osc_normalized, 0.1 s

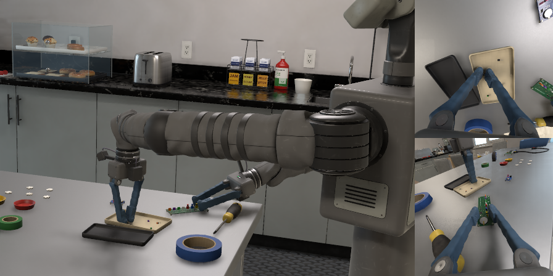R 596 -124 25, 47 82 -32, 87 -50 0, 24. L 678 105 20, 0 1 -100, -15 -99 -1, 6. Camera -397 1285 615, 56 -80 -22, -81 -58 5

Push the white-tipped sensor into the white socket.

[0.000, 0.000, 0.000, 0.000, 0.000, 0.000, 0.61, 0.002, 0.001, -0.008, 0.000, 0.000, 0.000, 0.87]
